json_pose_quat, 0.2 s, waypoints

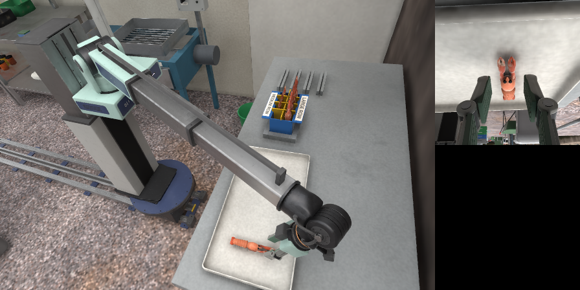R 861 -429 51, -52 -3 -86, 5 -100 0, 36. Base. Camera 929 -712 799, -35 59 -73, 92 37 -15
{"arm": {"position": [0.861, -0.429, 0.051], "rotation": [0.008, 0.963, 0.024, -0.268], "gripper": 0.036}, "base": [0.000, 0.000, 0.000]}

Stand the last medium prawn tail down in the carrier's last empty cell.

{"arm": {"position": [0.861, -0.429, 0.028], "rotation": [0.007, 0.963, 0.026, -0.267]}}
